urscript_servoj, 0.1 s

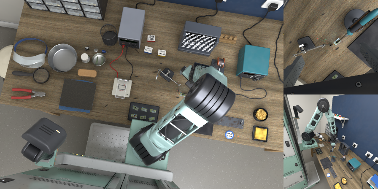R joints 44 23 20 139 -23 15 32, 528 -269 1030, 8 -1 -100, -58 -81 -4, 110. Torso joints 801. Camera 213 -73 2300, 17 1 -99, 16 -99 2
servoj([0.7747, 0.4057, 0.3456, 2.4280, -0.4022, 0.2704, 0.5503])
rq_move(0)
set_torso([0.801])

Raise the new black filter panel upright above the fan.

servoj([1.0945, 0.4574, 0.4951, 2.4340, -0.3013, 0.2369, 0.4091])
